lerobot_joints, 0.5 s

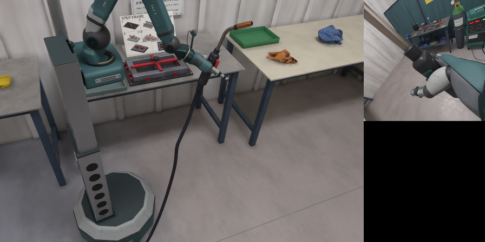R joints 34 19 138 -37 85, 519 -266 1337, 88 13 -45, 2 -97 -24, 60, tips 19 13 126, 26 141 99, 5 35 93. Torso joints 966. Base. Camera -180 -1176 2044, 37 63 -68, 88 -47 5
{"j1.pos": 33.8, "j2.pos": 19.0, "j3.pos": 137.9, "j4.pos": -36.8, "j5.pos": 84.9, "grip.pos": 62, "thumb_x.pos": 19.5, "thumb_y.pos": 13.2, "thumb_z.pos": 125.7, "index_x.pos": 26.2, "index_y.pos": 141.3, "index_z.pos": 99.3, "middle_x.pos": 5.4, "middle_y.pos": 35.1, "middle_z.pos": 92.6, "t1.pos": 966.4, "forward.pos": 0.0, "left.pos": 0.0, "turn_left.pos": 0.0}

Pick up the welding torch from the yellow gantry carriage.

{"j1.pos": 33.8, "j2.pos": 18.9, "j3.pos": 137.8, "j4.pos": -37.0, "j5.pos": 84.9, "grip.pos": 60, "thumb_x.pos": 20.7, "thumb_y.pos": 14.7, "thumb_z.pos": 125.8, "index_x.pos": 26.2, "index_y.pos": 141.3, "index_z.pos": 99.4, "middle_x.pos": 5.3, "middle_y.pos": 34.0, "middle_z.pos": 91.6, "t1.pos": 967.0, "forward.pos": 151.3, "left.pos": 1.1, "turn_left.pos": 1.0}
